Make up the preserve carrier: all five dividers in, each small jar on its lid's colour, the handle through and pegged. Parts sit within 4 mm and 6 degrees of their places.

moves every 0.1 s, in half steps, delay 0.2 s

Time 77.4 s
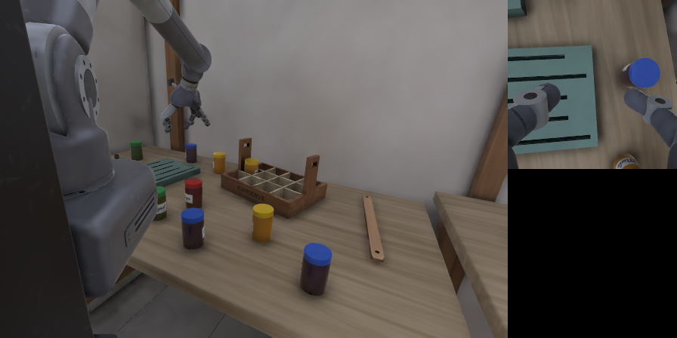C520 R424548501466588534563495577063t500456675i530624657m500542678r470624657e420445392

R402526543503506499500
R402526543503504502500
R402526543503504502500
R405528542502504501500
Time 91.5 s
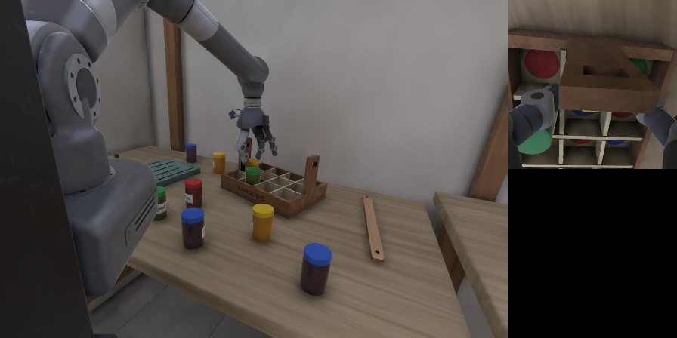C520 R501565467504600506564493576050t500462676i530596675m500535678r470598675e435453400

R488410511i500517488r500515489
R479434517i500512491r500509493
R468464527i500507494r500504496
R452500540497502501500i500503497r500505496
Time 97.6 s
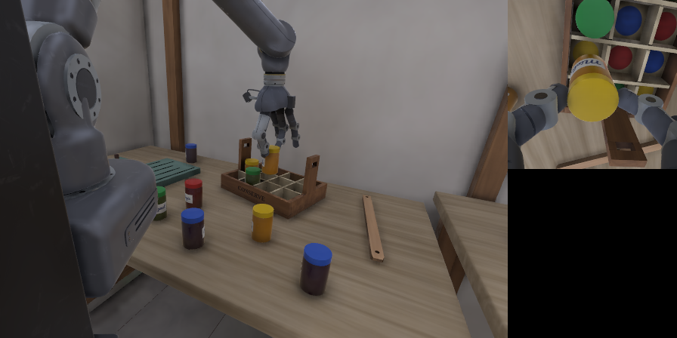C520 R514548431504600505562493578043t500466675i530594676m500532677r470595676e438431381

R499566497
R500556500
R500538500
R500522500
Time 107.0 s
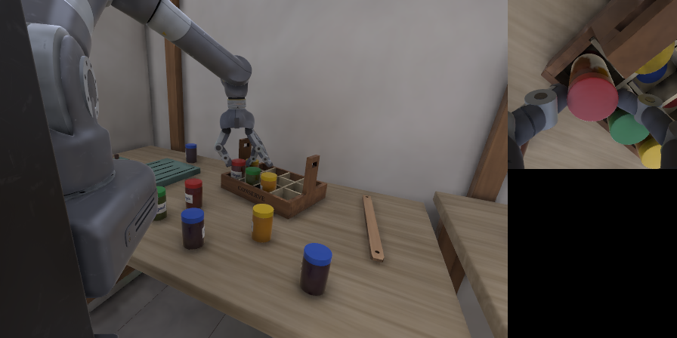C520 R489567455506600500600494503042t500466675i530599675m500532677r470603673e416454398

R500502500
hold
hold
R500498500500504500500t500519494m500471490r500504498
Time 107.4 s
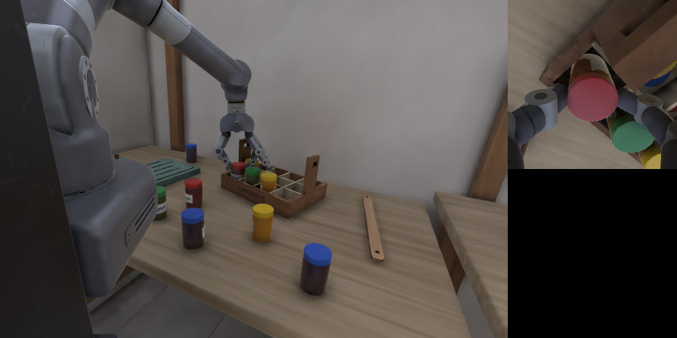C520 R489569455507600500600493503042t500466675i530599675m500532677r470603673e416455399

R500498500500508500500t500507499m500490498r500501499
Rt500499500m500501500r500499500
R500496500t500498500m500502500r500499501
R500482500t500497500m500503500
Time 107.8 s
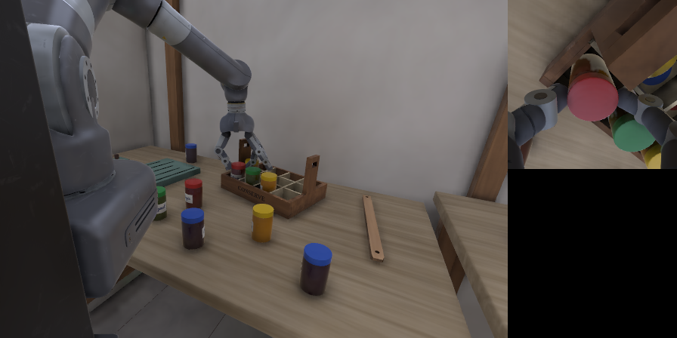C520 R489569455507600500600493500044t500465676i530599675m500533678r470604673e416456399

R498462499t500496500m500503500
R493440493497502501500t500491500i500512492m500508500r500510493
R483426482494506501500t500492500i500519488m500507500r500511492e480470472
R466438465493506500500t500495500i500519487r500516488
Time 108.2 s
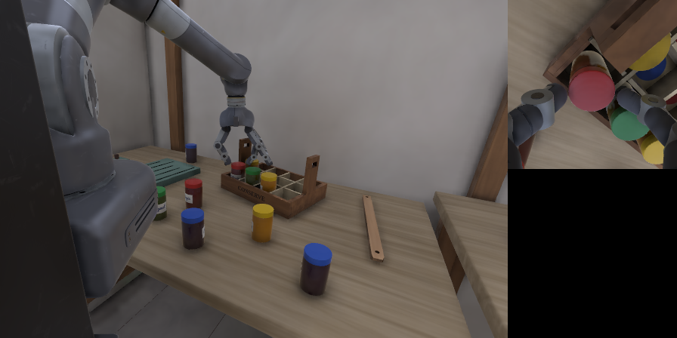C520 R489563454507600500600493499051t500462676i530599675m500536678r470604673e416454397

R445462445493506500500i500514489r500512491
R433490431493508500500t500499500r500510492
R427508425492508502500i500505496
R424518423490506501500r500503497
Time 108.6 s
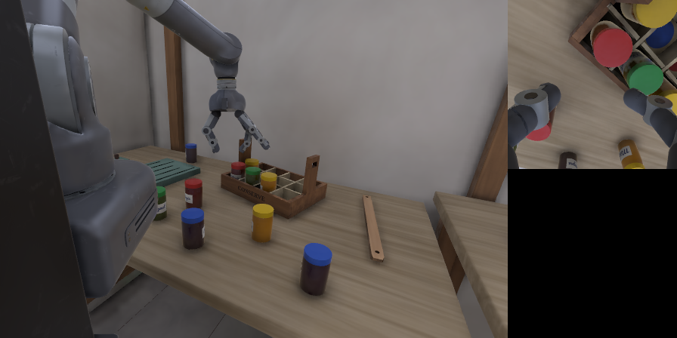C520 R482552447507600496600493495063t500456676i530617664m500542678r470619662e409446389

R425520421490506501500
R423520420490508501500i500505496e443492452
R425520421490508501500r500503497e446494452
R425520424492508502500i500503497r500504496e452494449
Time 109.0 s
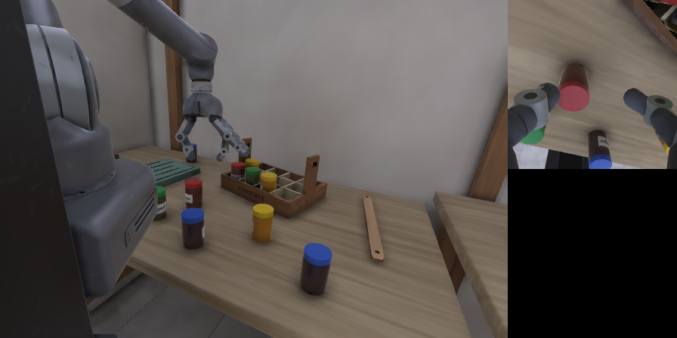C520 R463555428506599490599493489063t500456676i530621660m500542678r470622659e397441377

R425520424492508502500i500503497
R429522426492508502500
R436524434492506502500i500504496r500503497
R453526452493504503500
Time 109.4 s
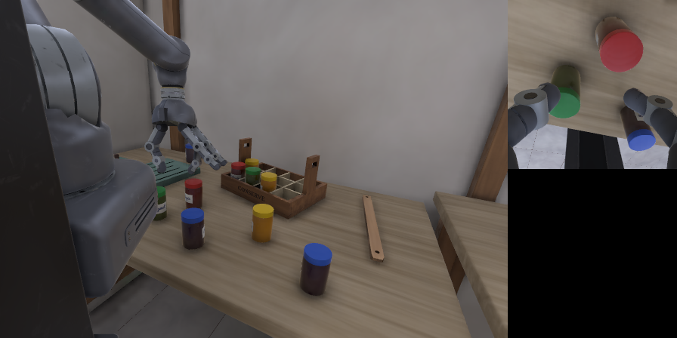C520 R447559411505599484598493484063t500456676i530622660m500542678r470622660e385439365

R473526472494504501500
R489516488
Rr500503497
hold
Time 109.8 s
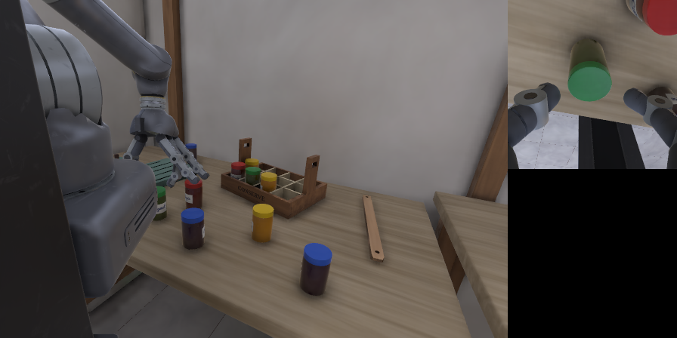C520 R438564402503598480598493481063t500456676i530622659m500542678r470621660e379440359

hold
R500518500499500502500t500504500i500503497m500496500r500505496
R500534500t500505500m500495500
R501532503
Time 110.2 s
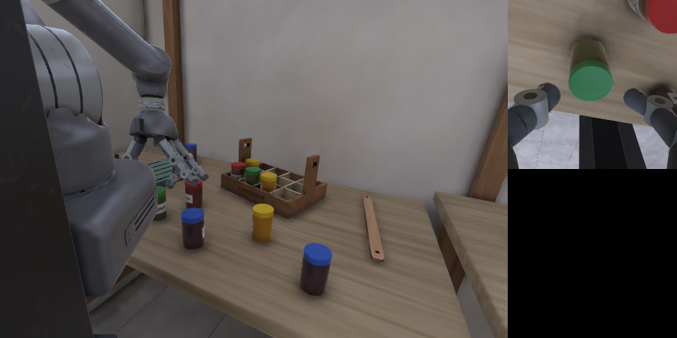C520 R437565402503598480598493480063t500456676i530622659m500542678r470620661e379440359

R500522500t500505500i500503497m500495500
Rt500505500m500495500
R500502500t500505500m500495500
Rt500505500m500495500
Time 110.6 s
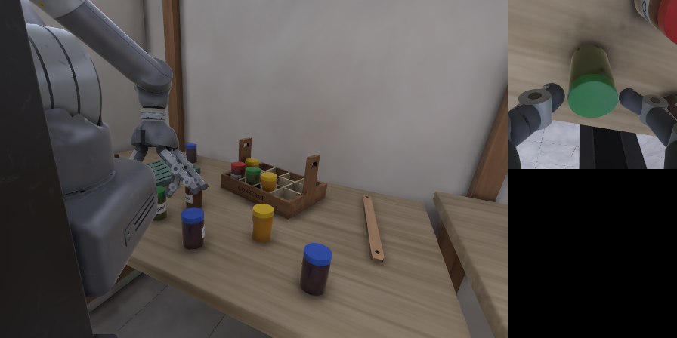C520 R437572402503598479598493481053t500461676i530621660m500537678r470625657e378443363

Rt500505500m500501500
Rt500504499m500493498r500499501
Rt500513497i500500499m500478494r500496504
Rt500521493i500497503m500464487r500493506
R503498499t500524492i500494505m500462486r500492507
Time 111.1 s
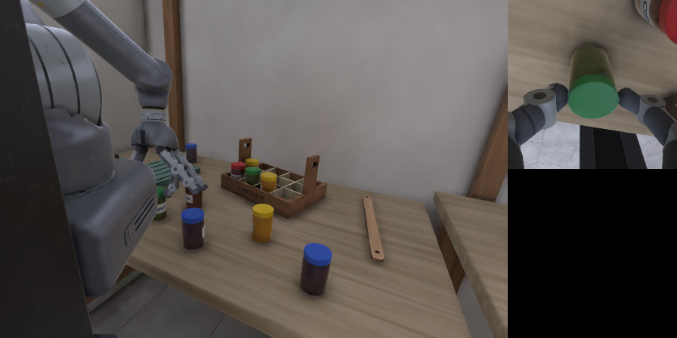C520 R437572402502598479598493480047t500465676i530621661m500535678r470625657e378444363

R504484501t500526491i500494505m500462485r500492506
R512470501500498500500i500493505r500492506
R536460500500492500500i500494504r500492506
R561456502500488500500i500496503r500492505
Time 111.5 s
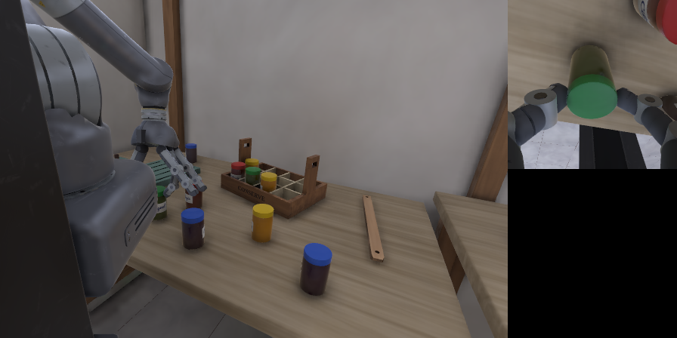C520 R438570402503598479598493480043t500466676i530615665m500532678r470617664e379443363

R582460504500486500500i500495503r500493504e546476518
R594466503500486500500r500497502e551482529
R599470503500486500500i500498501r500495503e556484532
R599472503500484500500i500497501r500494503e558486531
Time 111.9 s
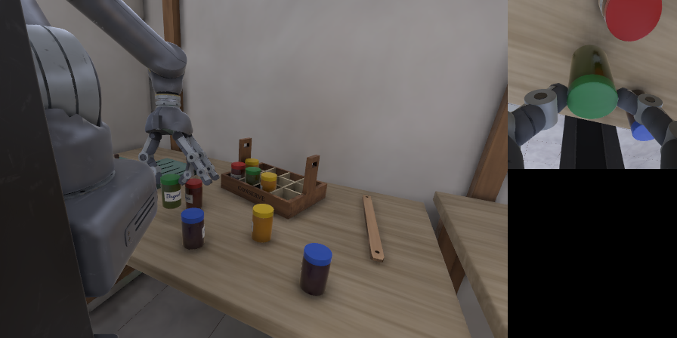C520 R450562402504598480599494488043t500466675i530609670m500532678r470606671e386437364

R598472505500484500500i500496502r500497502
R597472509501486498500r500498501
R595474515499486497500i500495503r500497501
R594474521498484499500r500499500
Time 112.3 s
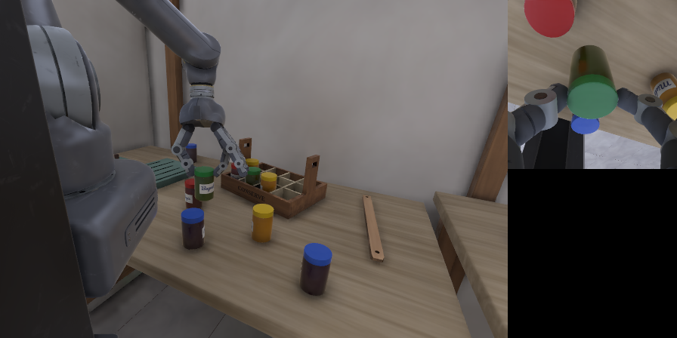C520 R472555403505598481600495500043t500466675i530603672m500532678r470601674e400433371

R594474529500484500500r500498501
R593472533501486498500r500497501
R590474538501486498500
R586474545501486498500e555518536
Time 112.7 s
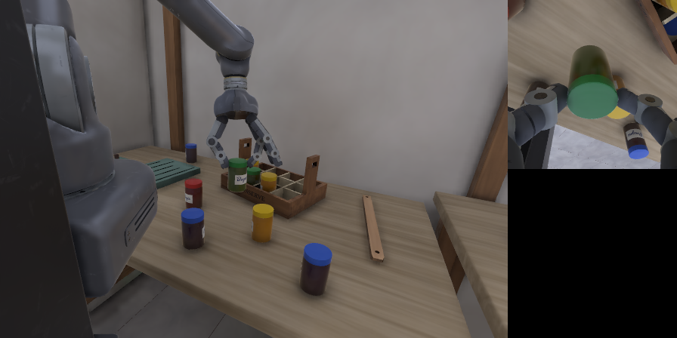C520 R493550408508598481599495512043t500466675i530599675m500532678r470600674e414433378

R584474551501486498500r500498501e555522536
R584476554501484498500e559524534
R583480555501484498500e563528532
R582488554503486499500e563532532
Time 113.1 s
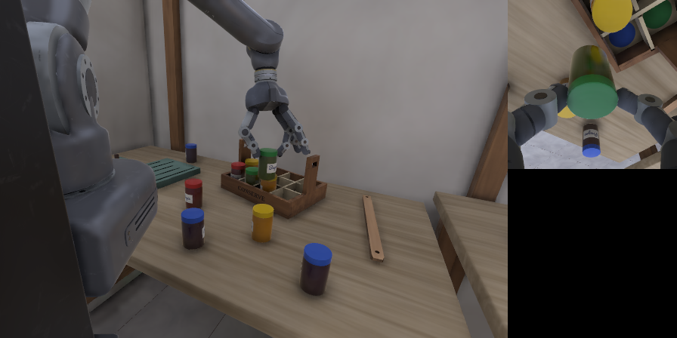C520 R513544417510598482597494522043t500466675i530598675m500532678r470596676e427437386

R577500551503486499500
R565512543501488498500
R542522528501490498500
R520526513
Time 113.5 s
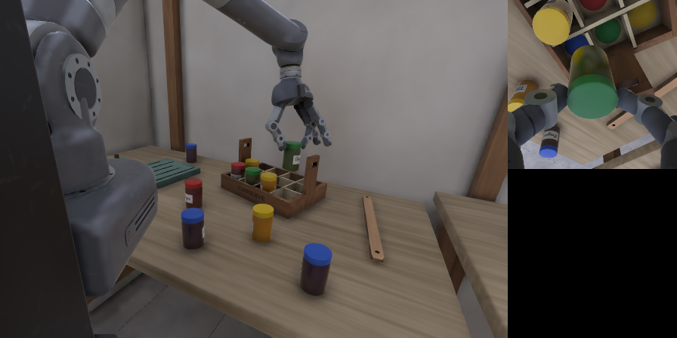C520 R531542429512598483594494533043t500466675i530598675m500532678r470595676e442444394

R505516503503496499500
R499504502
R498500499501500498500
hold
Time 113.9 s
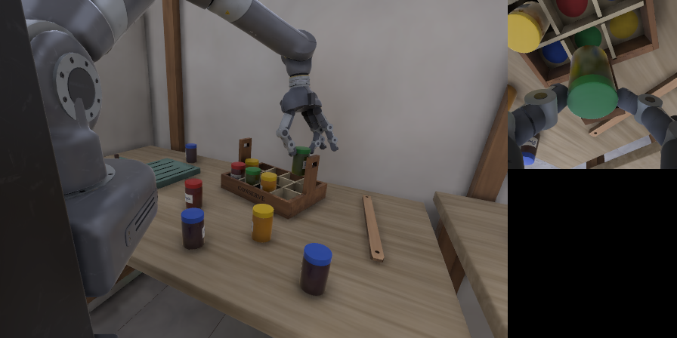C520 R538547433513598484592494538043t500466675i530598675m500532678r470595676e447449397

hold
R500516500
R501536498
R501556496
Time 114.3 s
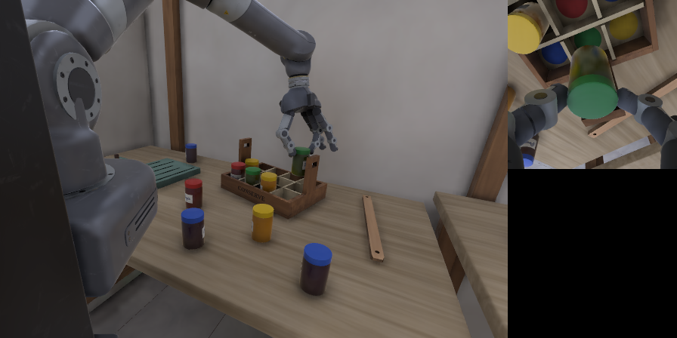C520 R537547433513598485592494538043t500466675i530598675m500532678r470595676e447449397

R501566496
R501564496
R501554498501502498500
R500536500
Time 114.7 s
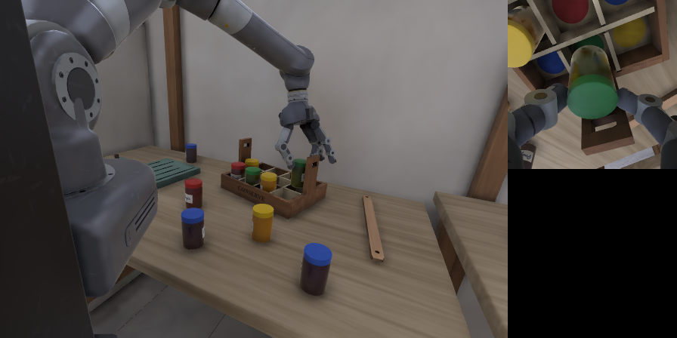C520 R537559433513598484592494538043t500466675i530598675m500532678r470595676e448453400

R498522499
R500510500
R500506500
hold
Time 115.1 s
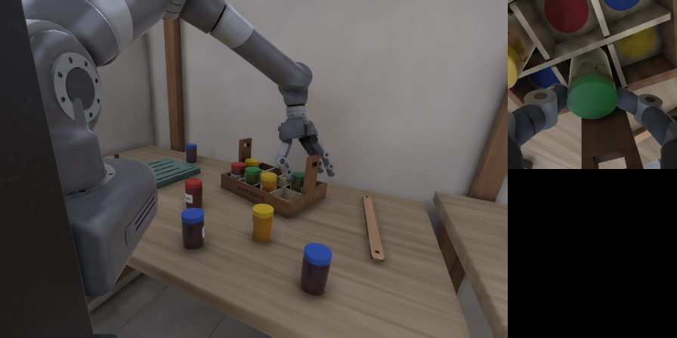C520 R538568432513598485593493537043t500466675i530598675m500532678r470595676e449457402

hold
hold
R500500500500496500500t500513497m500480495
R500500500500492500500t500499500m500499500
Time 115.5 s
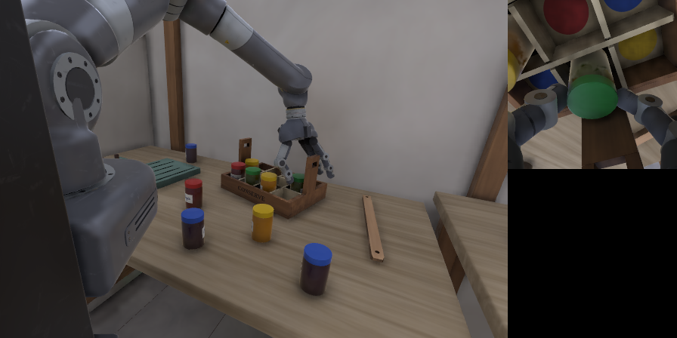C520 R538569432514598485592493537043t500466675i530598675m500532678r470595676e449458402

Rt500498500m500501500
R498498499t500497500m500502500
R498482499t500497500m500503500e494496498
R500460500502498501500t500492500i500507496m500507500r500508496e494484491
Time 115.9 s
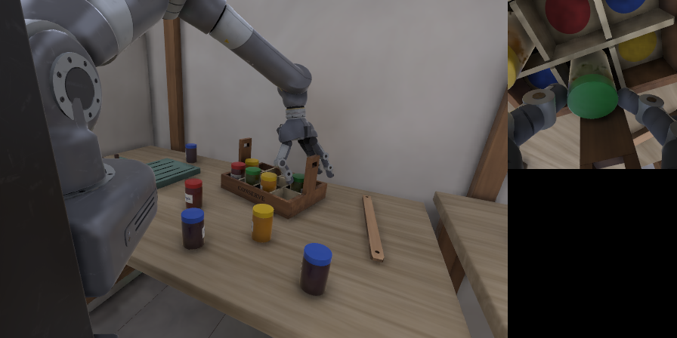C520 R538569432514598485591493541046t500464676i530598675m500534678r470595676e449457402

R499432497502490501500i500515491m500508500r500517491
R500408493503482502500i500515490m500506500r500523486
R499398487503478502500i500514490r500519487
R498404477503478502500i500512491
